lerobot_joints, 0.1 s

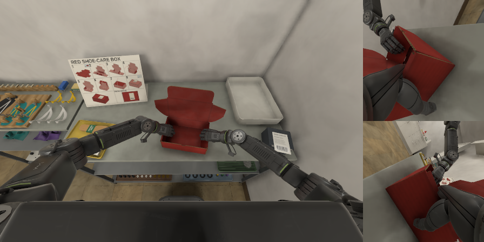R joints 16 41 -47 87 97 -32 -96, 458 -135 36, 41 21 -89, 6 96 26, 24, tips 12 20 105, 18 57 106, 3 55 106, -11 52 102, -23 58 92. L joints 42 33 -77 78 77 -35 -75, 498 89 19, 39 3 -92, 15 98 9, 45, tips 13 -9 104, 17 -66 105, 3 -67 105, -10 -63 102, -23 -64 92. Torso joints 855. Base. Head 0 56. Camera 121 -1 713, 56 0 -83, 0 -100 0
{"right_j1.pos": 15.7, "right_j2.pos": 41.4, "right_j3.pos": -46.9, "right_j4.pos": 87.3, "right_j5.pos": 96.6, "right_j6.pos": -32.1, "right_j7.pos": -96.1, "right_grip.pos": 30, "right_thumb_x.pos": 11.9, "right_thumb_y.pos": 19.6, "right_thumb_z.pos": 105.0, "right_index_x.pos": 17.7, "right_index_y.pos": 56.9, "right_index_z.pos": 105.5, "right_middle_x.pos": 3.4, "right_middle_y.pos": 55.1, "right_middle_z.pos": 105.8, "right_ring_x.pos": -10.8, "right_ring_y.pos": 52.5, "right_ring_z.pos": 102.0, "right_little_x.pos": -23.0, "right_little_y.pos": 57.6, "right_little_z.pos": 91.6, "left_j1.pos": 42.5, "left_j2.pos": 33.4, "left_j3.pos": -77.1, "left_j4.pos": 77.9, "left_j5.pos": 77.0, "left_j6.pos": -35.0, "left_j7.pos": -75.1, "left_grip.pos": 56, "left_thumb_x.pos": 12.7, "left_thumb_y.pos": -9.1, "left_thumb_z.pos": 104.5, "left_index_x.pos": 17.0, "left_index_y.pos": -65.7, "left_index_z.pos": 104.8, "left_middle_x.pos": 3.1, "left_middle_y.pos": -67.3, "left_middle_z.pos": 105.2, "left_ring_x.pos": -10.5, "left_ring_y.pos": -62.6, "left_ring_z.pos": 102.2, "left_little_x.pos": -23.1, "left_little_y.pos": -64.3, "left_little_z.pos": 91.8, "t1.pos": 854.6, "forward.pos": 0.0, "left.pos": 0.0, "turn_left.pos": 0.0, "pan.pos": 0.0, "tilt.pos": 56.0}

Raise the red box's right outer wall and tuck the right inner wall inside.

{"right_j1.pos": 15.8, "right_j2.pos": 41.0, "right_j3.pos": -46.7, "right_j4.pos": 86.6, "right_j5.pos": 97.2, "right_j6.pos": -32.4, "right_j7.pos": -96.9, "right_grip.pos": 9, "right_thumb_x.pos": 11.9, "right_thumb_y.pos": 30.6, "right_thumb_z.pos": 106.0, "right_index_x.pos": 18.6, "right_index_y.pos": 44.6, "right_index_z.pos": 100.2, "right_middle_x.pos": 3.5, "right_middle_y.pos": 49.2, "right_middle_z.pos": 104.6, "right_ring_x.pos": -9.8, "right_ring_y.pos": 38.5, "right_ring_z.pos": 95.0, "right_little_x.pos": -23.1, "right_little_y.pos": 58.2, "right_little_z.pos": 91.5, "left_j1.pos": 42.2, "left_j2.pos": 32.9, "left_j3.pos": -77.3, "left_j4.pos": 77.0, "left_j5.pos": 76.6, "left_j6.pos": -34.6, "left_j7.pos": -75.5, "left_grip.pos": 57, "left_thumb_x.pos": 12.8, "left_thumb_y.pos": -8.8, "left_thumb_z.pos": 104.5, "left_index_x.pos": 18.0, "left_index_y.pos": -66.7, "left_index_z.pos": 105.4, "left_middle_x.pos": 3.1, "left_middle_y.pos": -67.0, "left_middle_z.pos": 105.2, "left_ring_x.pos": -10.5, "left_ring_y.pos": -62.5, "left_ring_z.pos": 102.2, "left_little_x.pos": -23.0, "left_little_y.pos": -64.2, "left_little_z.pos": 91.8, "t1.pos": 853.9, "forward.pos": 0.0, "left.pos": 0.0, "turn_left.pos": 0.0, "pan.pos": 0.1, "tilt.pos": 55.9}
